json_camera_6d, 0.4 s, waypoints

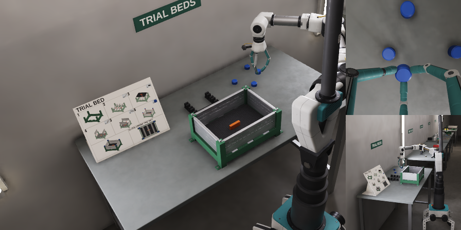R 493 -257 2153, 14 73 66, 45 -64 62, 27, tips 0 -20 197, 17 11 198, -16 10 197. Base. Camera 1368, -14 -74 -66
{"arm": {"position": [0.493, -0.257, 2.153], "rotation": [-0.883, -0.213, 0.418, 0.449, -0.645, 0.619], "gripper": 0.027, "thumb": [0.000, -0.020, 0.197], "index": [0.017, 0.011, 0.198], "middle": [-0.016, 0.010, 0.197]}, "base": [0.000, 0.000, 0.000]}

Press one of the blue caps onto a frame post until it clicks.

{"arm": {"position": [0.490, -0.195, 1.999], "rotation": [-0.882, -0.208, 0.422, 0.449, -0.643, 0.621], "gripper": 0.038, "thumb": [0.000, 0.014, 0.183], "index": [-0.027, -0.017, 0.173], "middle": [0.026, -0.015, 0.174]}, "base": [0.000, 0.000, 0.000]}
